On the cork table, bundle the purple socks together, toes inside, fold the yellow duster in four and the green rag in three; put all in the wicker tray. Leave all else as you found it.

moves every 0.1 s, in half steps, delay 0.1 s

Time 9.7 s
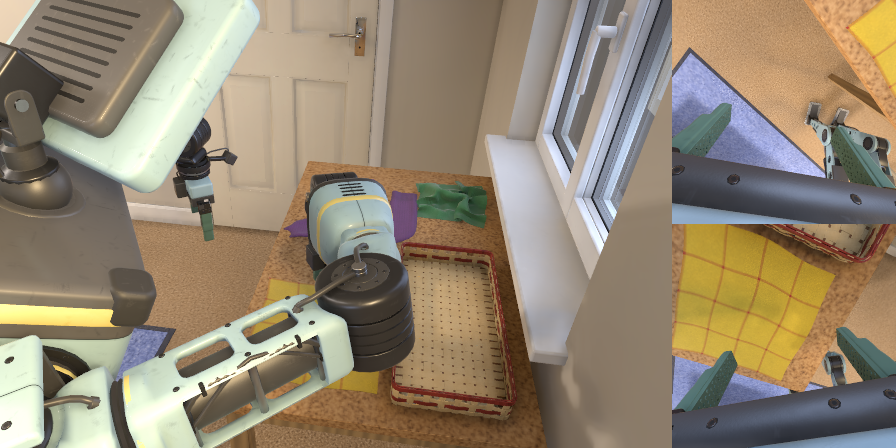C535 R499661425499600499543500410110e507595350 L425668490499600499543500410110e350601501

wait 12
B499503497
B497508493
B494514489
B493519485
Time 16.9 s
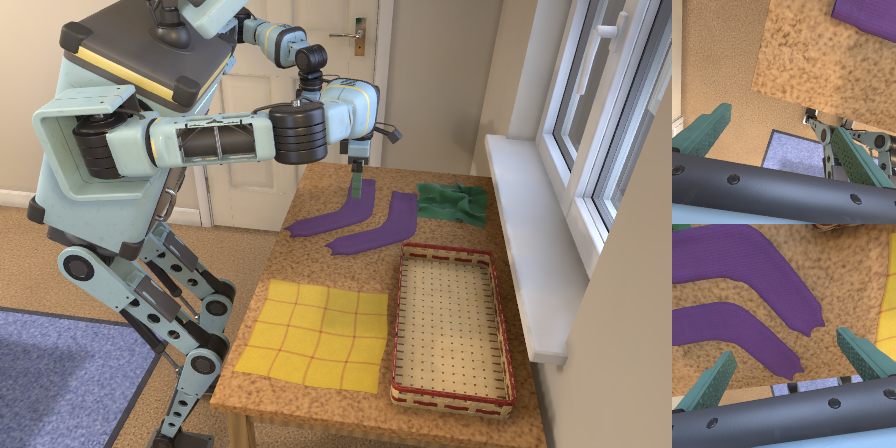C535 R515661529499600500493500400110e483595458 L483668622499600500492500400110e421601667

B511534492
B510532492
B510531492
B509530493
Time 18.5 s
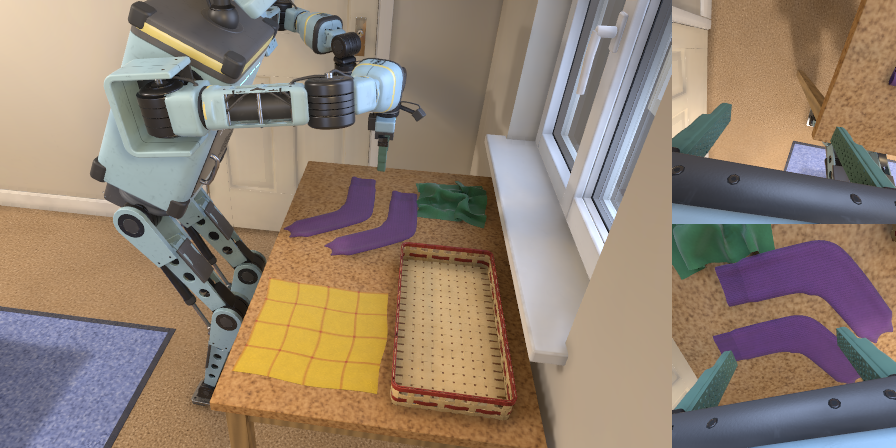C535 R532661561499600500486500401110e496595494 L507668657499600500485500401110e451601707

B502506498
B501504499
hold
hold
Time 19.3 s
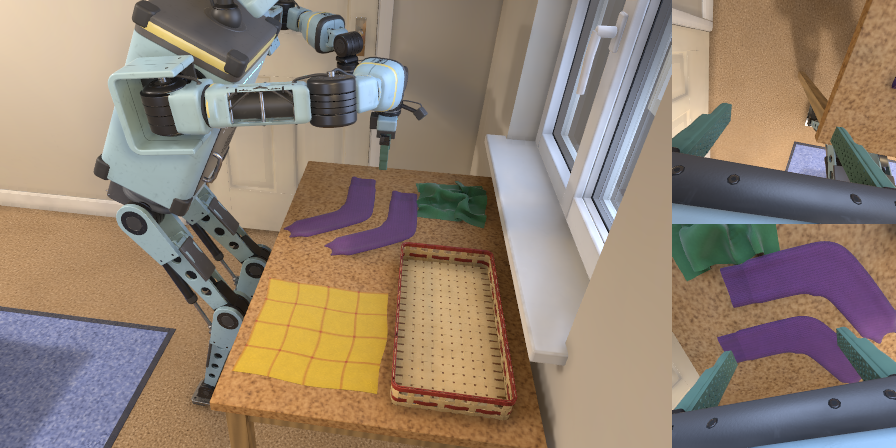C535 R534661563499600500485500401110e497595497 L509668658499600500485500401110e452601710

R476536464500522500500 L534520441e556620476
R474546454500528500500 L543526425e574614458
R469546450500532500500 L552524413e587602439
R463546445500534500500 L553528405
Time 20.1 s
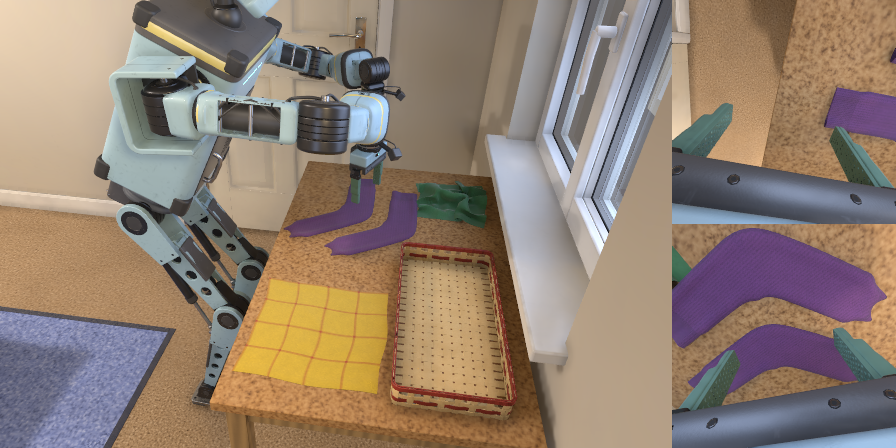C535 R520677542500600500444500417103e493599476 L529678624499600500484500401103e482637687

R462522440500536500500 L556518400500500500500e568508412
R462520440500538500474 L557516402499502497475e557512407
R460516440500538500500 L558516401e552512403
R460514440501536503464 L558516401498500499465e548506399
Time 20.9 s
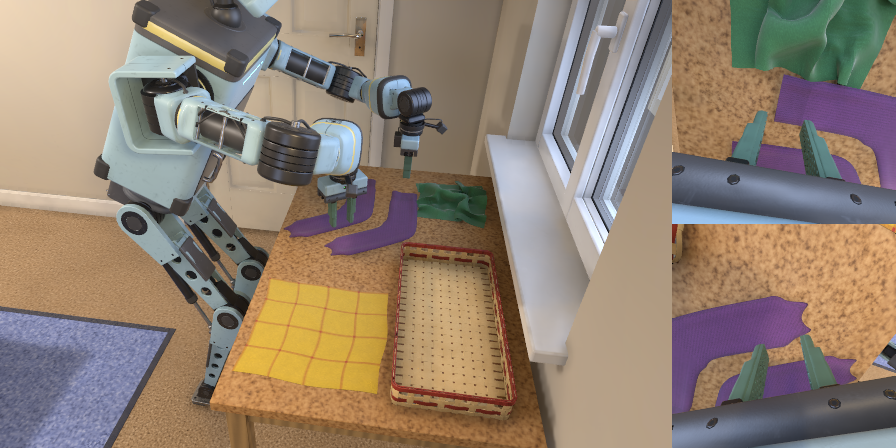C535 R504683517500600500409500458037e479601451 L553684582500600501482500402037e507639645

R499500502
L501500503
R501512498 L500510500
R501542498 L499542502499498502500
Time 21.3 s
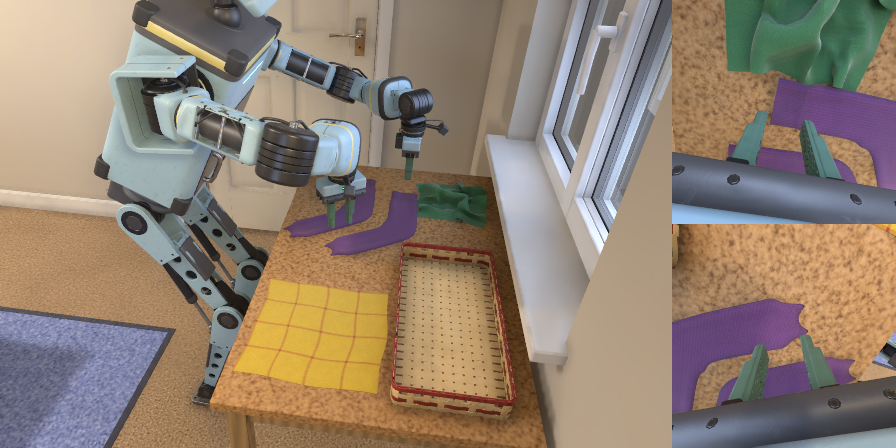C535 R504684517500600500409500458037e478601450 L553684582501600500482500402037e507639643

R501566498501500498500 L498570506
R501566498502500496500 L498568504497500501500
R500552500e504524506 L500552500496500500500
R500540500502500496500 L500540500496500500500
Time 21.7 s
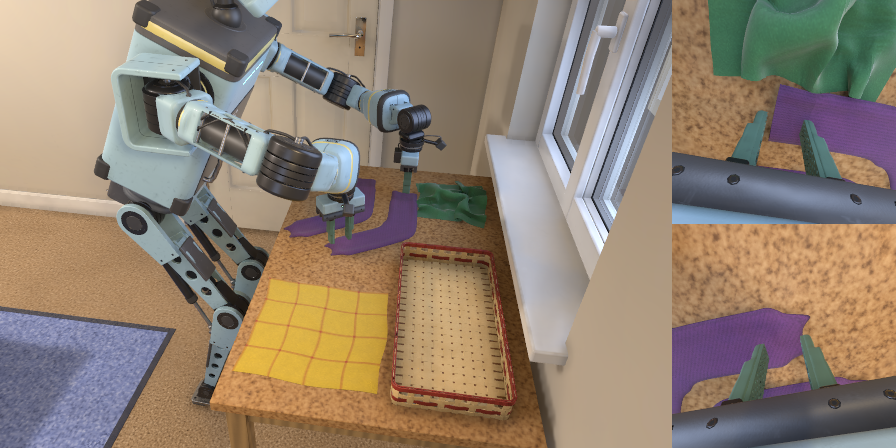C535 R504697516501600500409501458037e479608451 L553697582499600499483498401037e505644643

R500528500 L500530500496500500500
R500514500501500498500
R500502500 L500502500
hold
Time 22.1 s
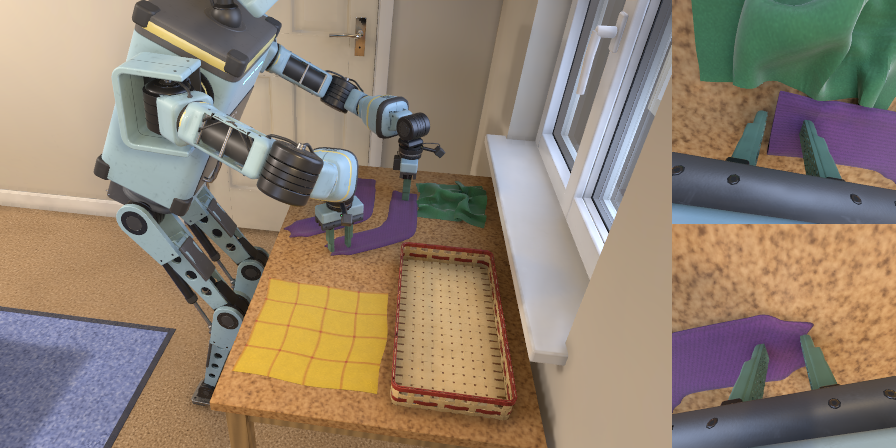C535 R504701516503600501409503458037e479611452 L553702582499600496483496401037e503646643

L500502500
R500502500
R500504500500498500500 L500504500500498500500
R500506500
R500506500500500500500 L500506500500500500500
R502506501500502500490 L501506498500502500490
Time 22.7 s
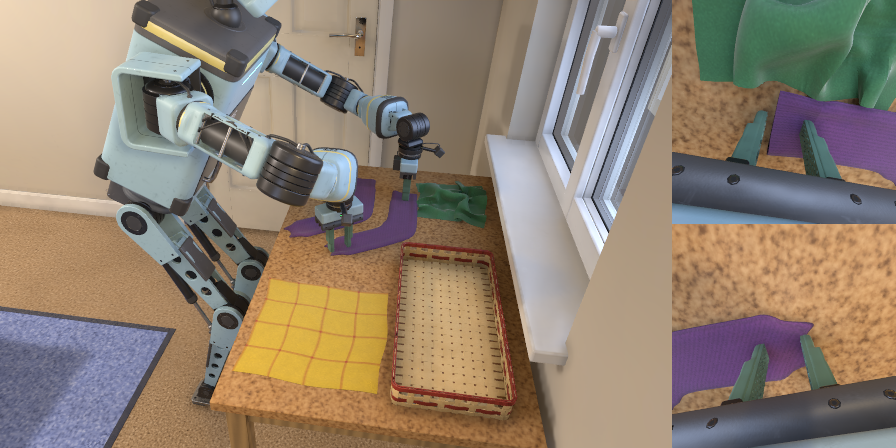C535 R504702516503600501410503457037e479611452 L553703582499600496484496401037e503647643

R504506502 L500506496
R507506503500500500490 L499506493500500500481
R510506502 L499506493
R509504504500500500491 L499506493502500501491
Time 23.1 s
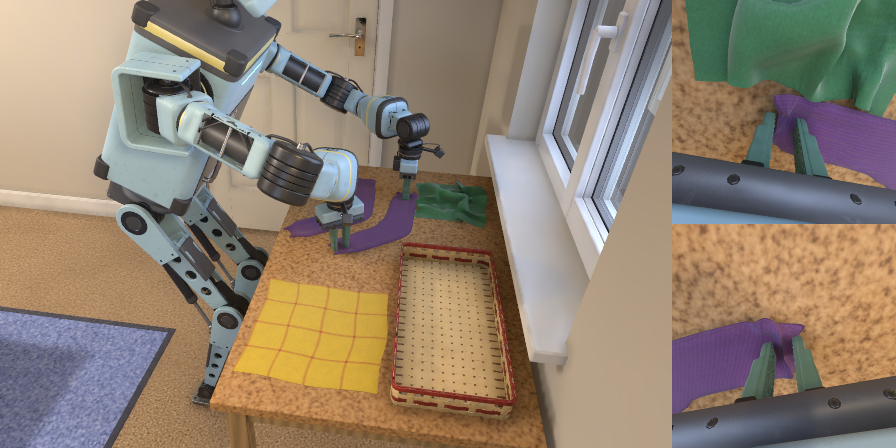C535 R504702517503600501409503458019e480611452 L553702581499600495483495402019e503647642

R509506504 L498508490
R507506503502500501495 L499508493502498501495
R509504504502500501495 L499506493500500500495
R508506501500502500500 L499506493
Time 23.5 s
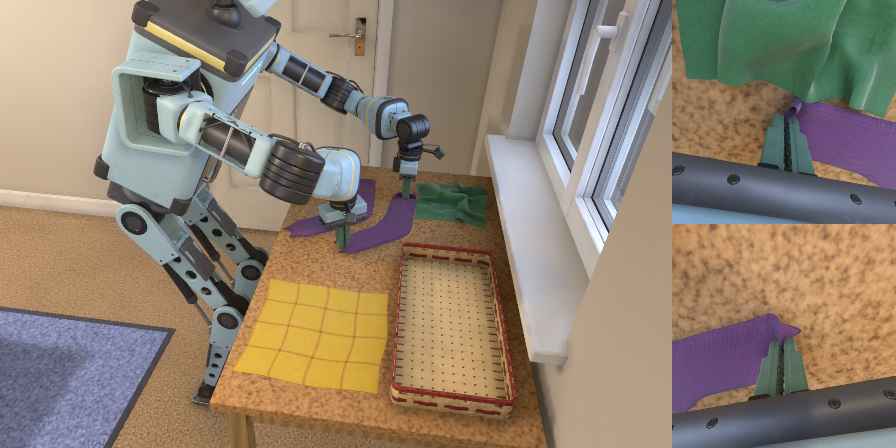C535 R506702518503600501409503458004e480612453 L552702579499600496484496401003e503647641

R506506501
hold
R503506499500500500490
hold
R500492500 L498494499502500501500
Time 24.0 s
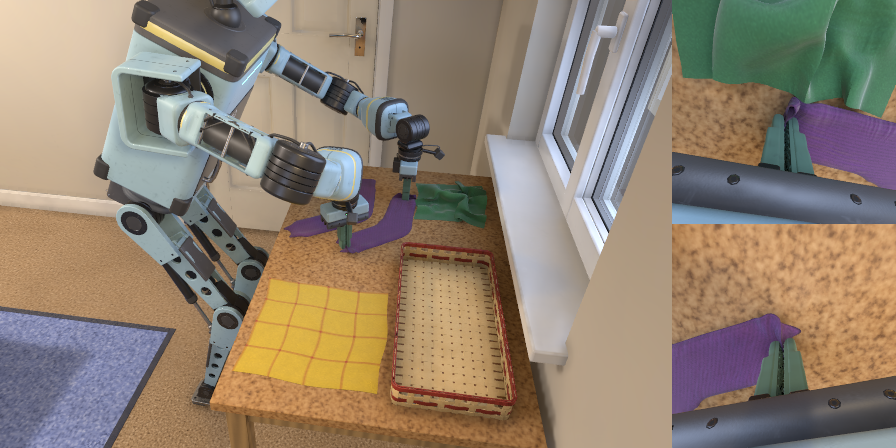C535 R507702518503600501409503459003e481612454 L552702578499600496483496402003e503647640

R495450502498500504500 L493452501506500501500
R487410505498500506500 L485410509509500499500
R469394513498498506500 L469392522
R449410522e497446497 L450408535501498498500e505464559
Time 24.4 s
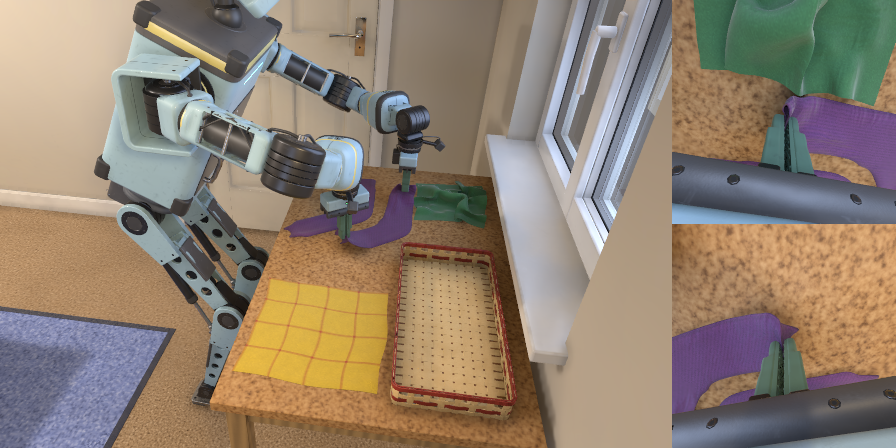C535 R506691519501600501409502458003e480606452 L551692579500600500483499401003e505644641

R437442532501496498500e503464503 L435442546498496499500e499456584
R428484541502496494500e508492512 L427484554494496504500e480476594
R430536542505498487500 L429536550485496504500e455514591
R439568541510498482500 L440570544479498504500
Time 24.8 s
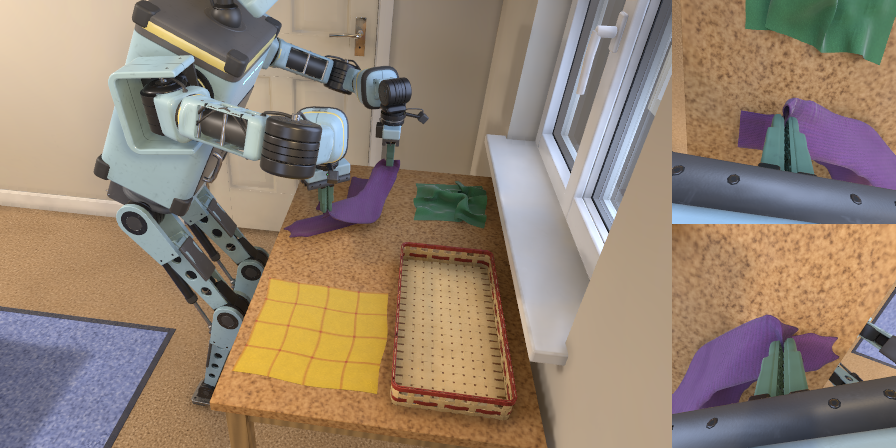C535 R493678525503600501410503456003e480599453 L538679589500600498485498401003e504637658

R447578538511498485500 L447582538481500505500
R457572534508498486500 L459572530483500504500e439534552
R467560525507500490500 L468560523488500503500
R476544516506500492511 L478546517493500501511
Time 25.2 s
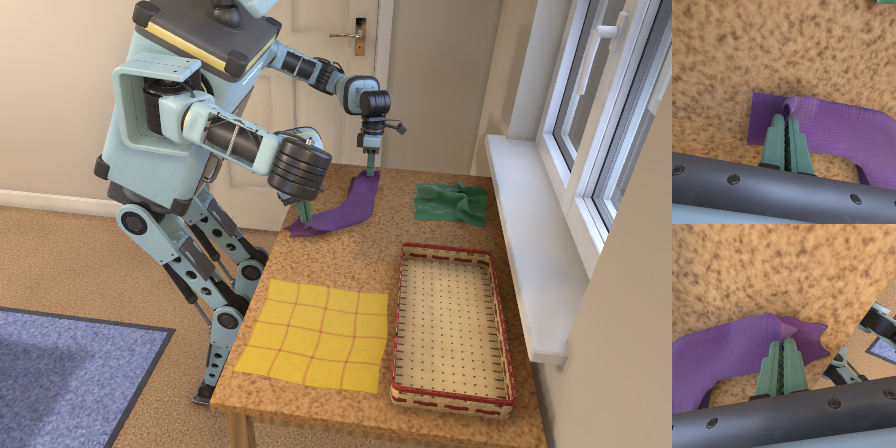C535 R481694534515599507412517456003e483614458 L526695597498599484486484402003e490644674

R489522506 L490522509496500500500
hold
hold
hold
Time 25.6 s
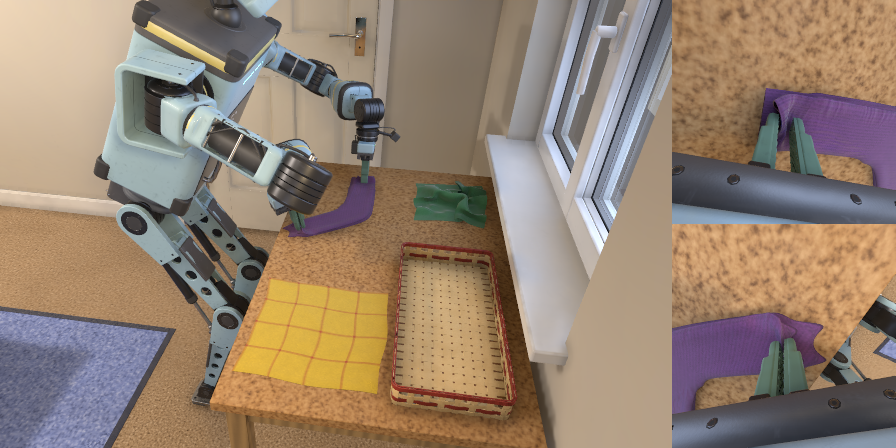C535 R478700536519598510412521456003e483620459 L523700599497598480487480403014e485646677

hold
hold
hold
R484478491493500512504 L503478519514500497504
R470458485487500525515 L504454541526500496506
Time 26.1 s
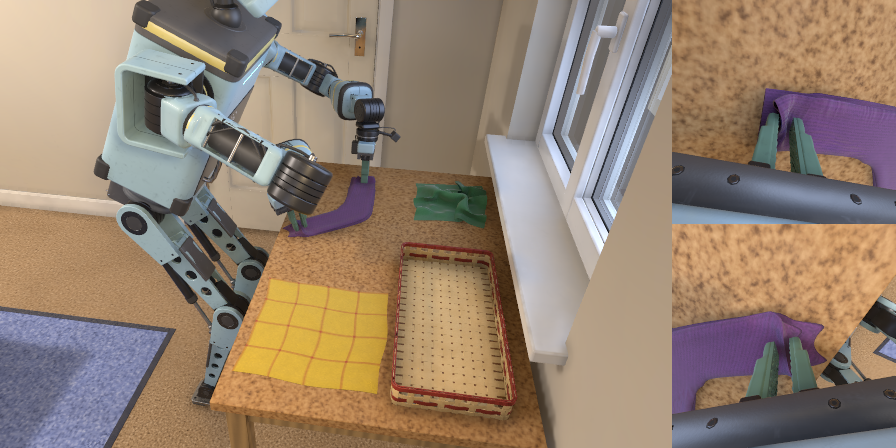C535 R478699535517598509412519456018e483620459 L523700600497598481487481403014e485646677

R478454491488500523500e515452511 L508430558523498497500
R498462499491500516517 L508422573518498499522
R519468510493500510500 L512438599513500499500
R528474516497500507500 L512464609509500499500
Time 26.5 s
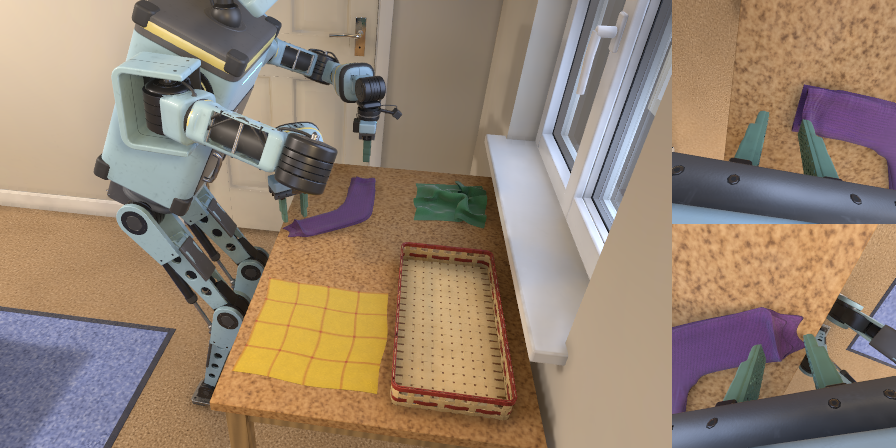C535 R475690534503600501411503455046e486611461 L525685614500600497487497401041e488638681

R519484510498500504500 L509484571
L503496523
R501502498
hold
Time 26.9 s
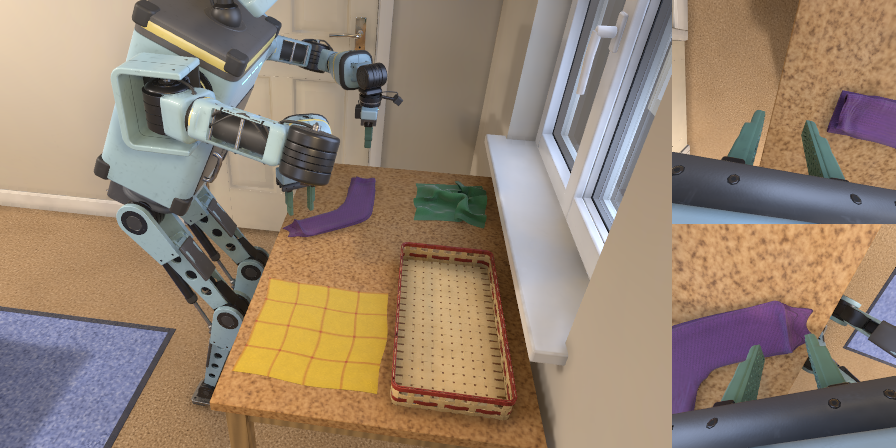C535 R478687536500600500411500455046e487608463 L526682627500600500487500401042e482632690

hold
hold
R499538502500498500500
R498574504501498498500
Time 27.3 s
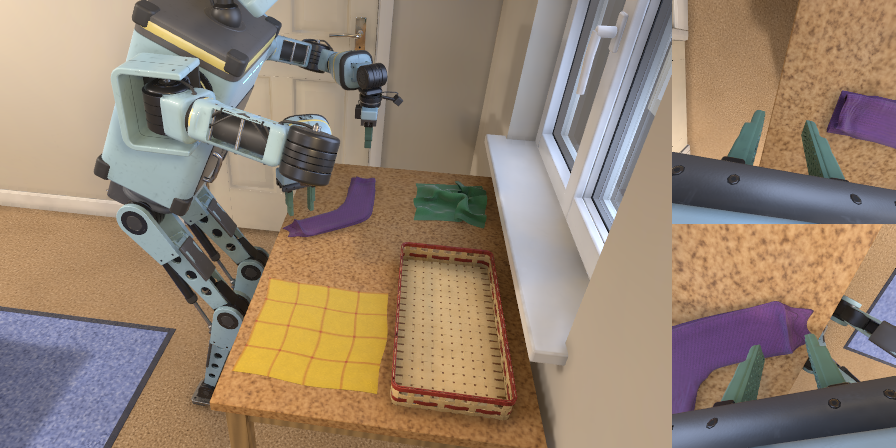C535 R478688536500600500411500455046e487608463 L526682627500600500487500401042e482632690

R499570502502498496500
R502544501502500494500e498526504
R500522500
hold
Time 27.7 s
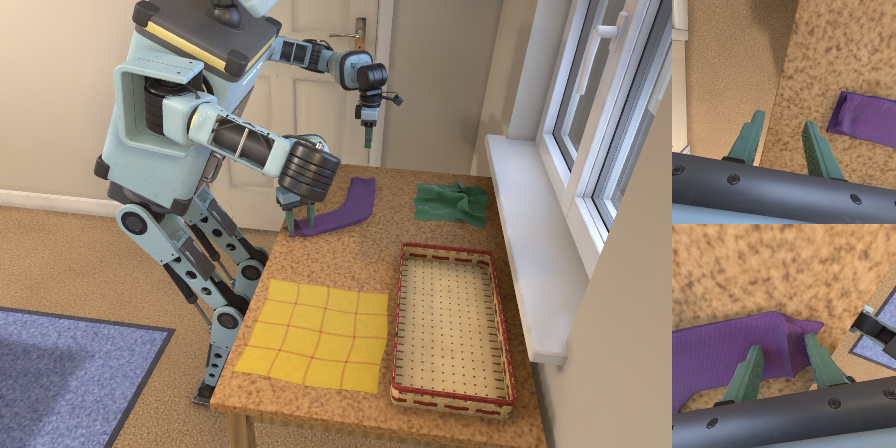C535 R478701536503600501411503454046e487617465 L526682626500600500487500401042e482632690

R500502500
R500502500
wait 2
R500502500
R500504500500498500500
R502504501500498500489
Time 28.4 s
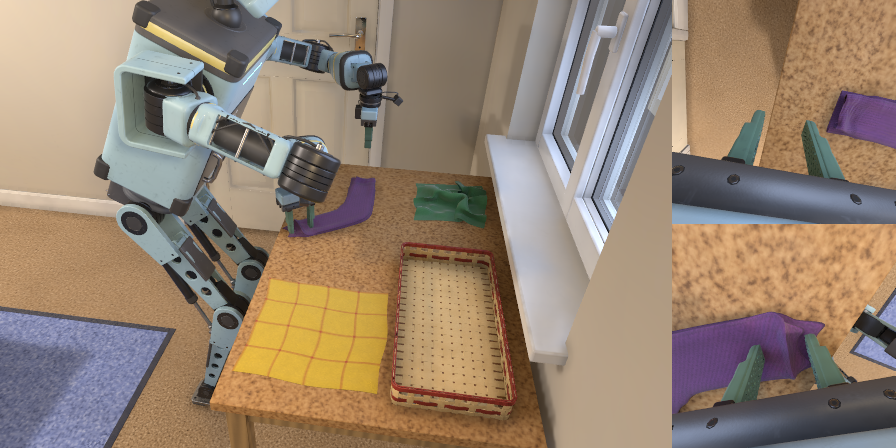C535 R478701536503600501411503454046e487618465 L526682626500600500487500401042e482632690

R504502502500502500500
R507502505500502500477
R507504505499500502500
R506504502499498502490
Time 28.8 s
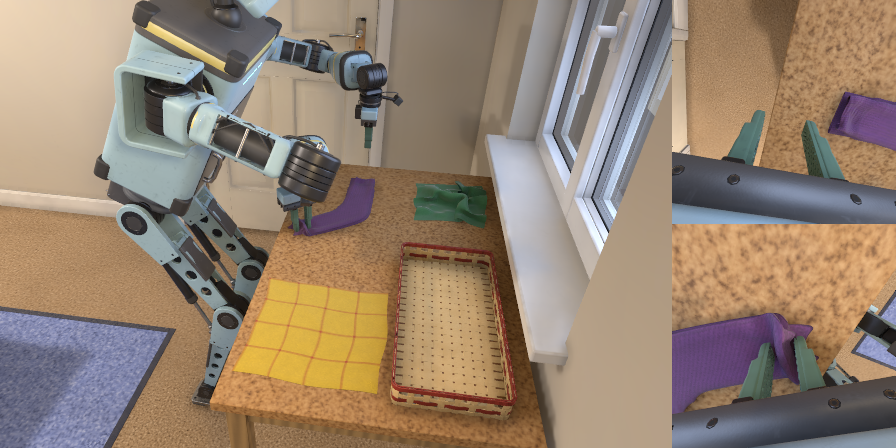C535 R479701537503600501411504455023e487618465 L526682626500600500487500401042e482632690

R507504503500500500490
R507504503500502500493
R507504503500500500494
R506506502
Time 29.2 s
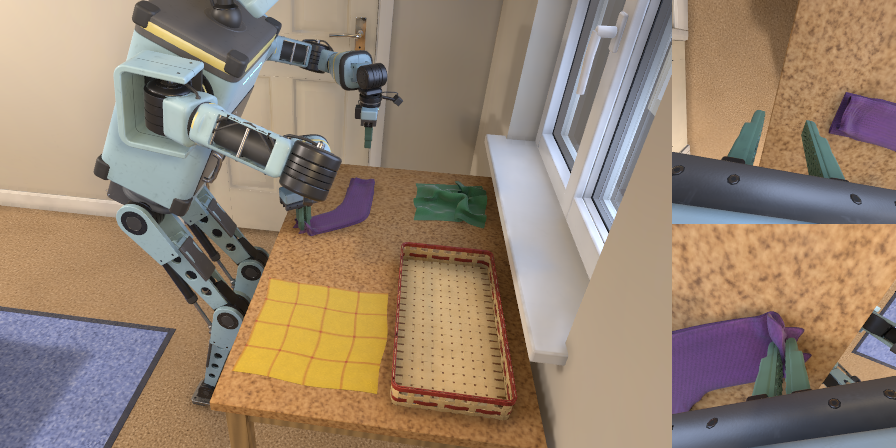C535 R481701538503600501411504455006e488618466 L526682626500600500487500401042e482632690

hold
hold
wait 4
R518464519499494502500
R536428537497486501500
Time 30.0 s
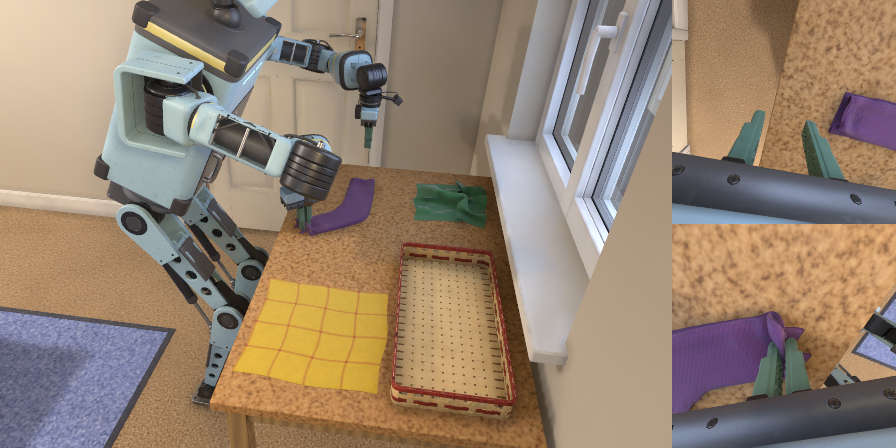C535 R481701538503600501411503454006e488618467 L526682626500600500487500401042e482632690

R546416550497476503500
R550422556496466505500
R555438565496456505500
R563456572495448507500
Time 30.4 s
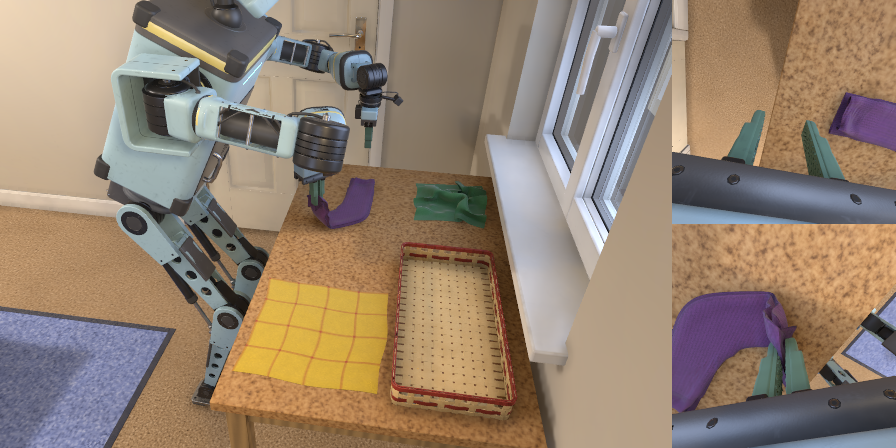C535 R490685548501600499421500439006e493606475 L526682627500600500487500401042e482632690

R566492576494444508500
R566522576495446507500
R560546569498458506500
R553556559498470504500
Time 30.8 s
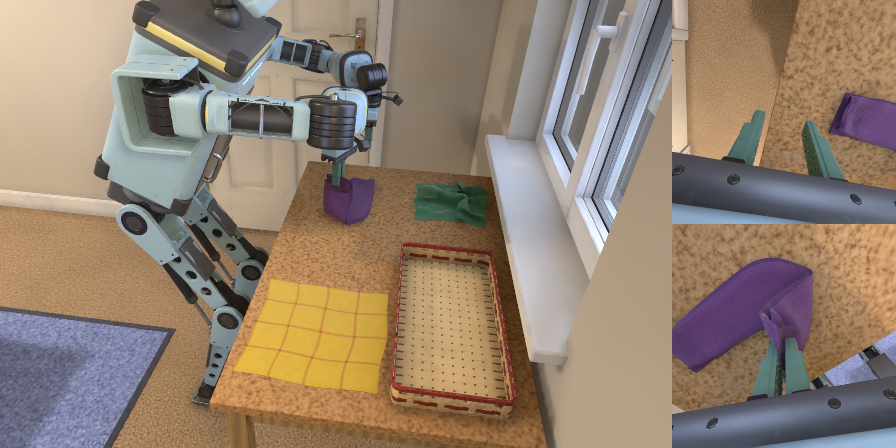C535 R504682564496600495451493413006e497606494 L526682626500600500487500401042e482632690

R548556551499480502500
R543550547500488500500
R536542539501492498500
R525532528501496498512
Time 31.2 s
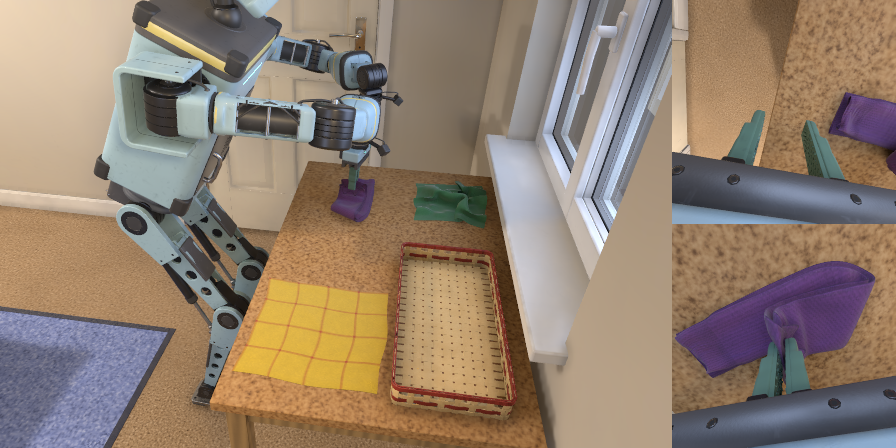C535 R515693577493600493466491406006e497615510 L526682626500600500487500401042e482632690

R515516515501498498500
R508504506
hold
R500500500
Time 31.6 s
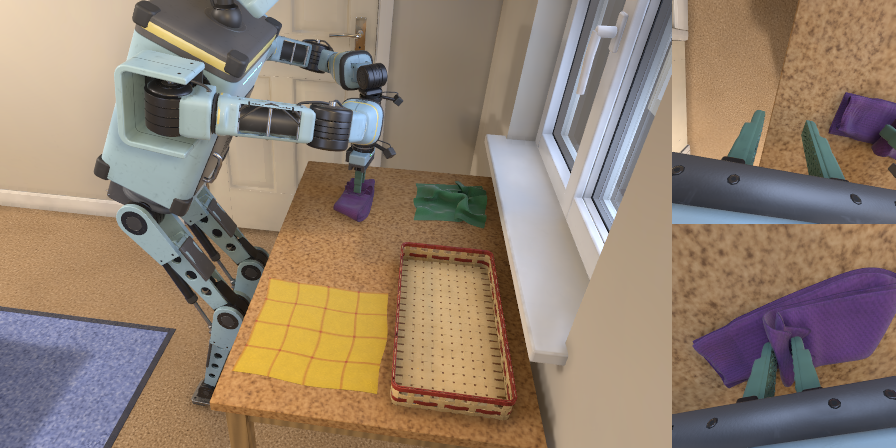C535 R518697581494600493468492405018e496618516 L526682626500600500487500401042e482632690

hold
hold
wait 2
R509474510500500500504 L497502486
R516448513500504500500 L497504472500500500503
